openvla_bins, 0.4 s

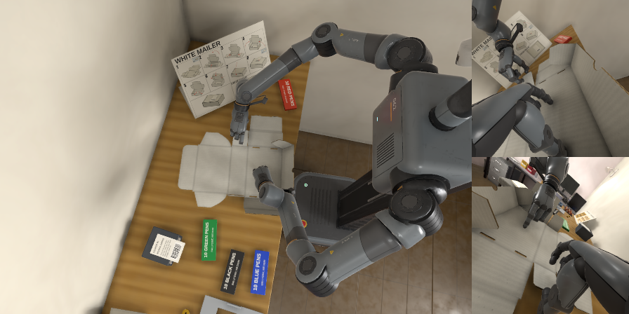R 23 -97 1382, -2 42 91, -25 88 -41, 29, tips 17 15 108, 27 76 108, 6 44 75, -13 40 67. L 117 99 1332, 0 32 95, 23 92 -31, 56, tips 16 4 124, 28 -93 126, 6 -44 73, -13 -41 66. Base. Camera 1309, -1 -33 -94

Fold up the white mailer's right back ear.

126 142 102 128 128 128 65 128 129 127 128 128 128 128 128 128 128 128 128 128 128 128 128 128 128 154 128 128 128 128 128 128 128 128 128 128 128 128 128 128 128
